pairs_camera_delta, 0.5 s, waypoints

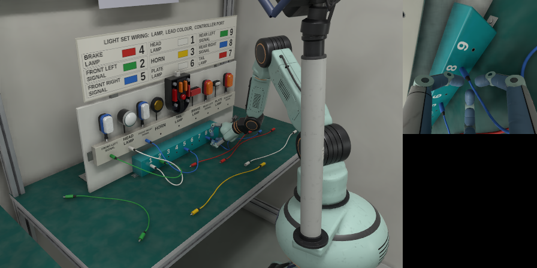R 55 25 1610, -67 34 66, 45 89 0, 22, tips 0 -20 133, 16 9 132, -16 9 132. Base. Camera 774, 2 -90 -44

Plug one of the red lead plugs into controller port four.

position x=+44 y=-14 z=-27 rotation rx=-3.0 ry=+5.2 rz=+0.6 grip=+4 thumb thumb_x=+0 thumb_y=-1 thumb_z=+0 index index_x=+2 index_y=+1 index_z=+0 middle middle_x=-2 middle_y=+1 middle_z=+0 | base forward=+0 left=+0 turn_left=+0.0
